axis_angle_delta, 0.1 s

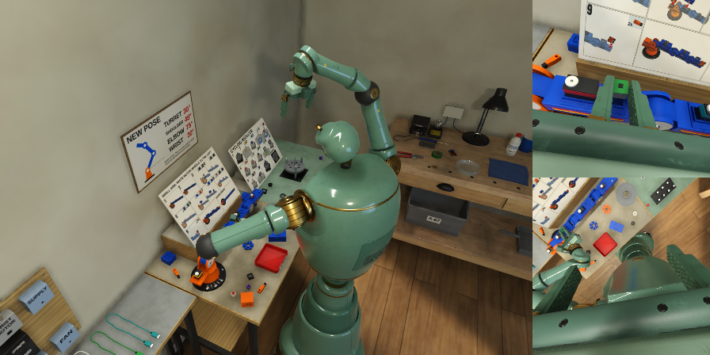R 301 34 718, 19 0 -98, 0 -100 0, 110. L 379 367 175, 76 45 -47, 50 -86 -1, 19. Base. Camera -657 821 1354, 65 -44 -62, -56 -83 -1

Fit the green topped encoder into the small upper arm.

right position: 0.0 0.0 0.0
left position: -0.2 -0.1 -1.2; rotation: -0.61 -0.67 -0.43 0.9; gripper: 0.1
base: 0.0 0.0 0.0
